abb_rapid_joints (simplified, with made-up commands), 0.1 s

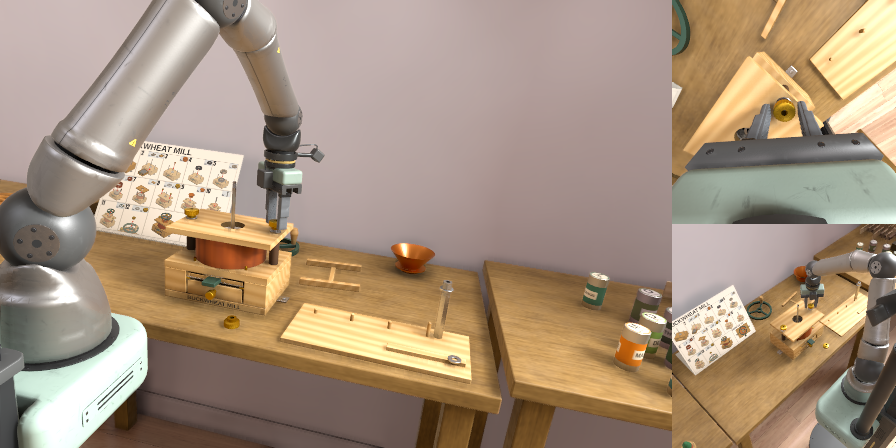R joints 60 28 48 109 -26 54 -137, 479 -178 185, 0 0 -100, -68 -74 0, 38. Torso joints 517. Base. Camera -475 -470 499, 94 16 -30, 20 -98 10
MoveAbsJ [59.8,28.3,47.8,108.5,-25.6,54.5,-137.4], v10, fine, tool0;
g_MoveTo 38.3;
Set_torso [517.2];
Set_base [0.0,0.0,0.0];

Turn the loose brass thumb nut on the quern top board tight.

MoveAbsJ [60.4,28.6,48.7,108.5,-26.2,54.7,-141.4], v40, fine, tool0;
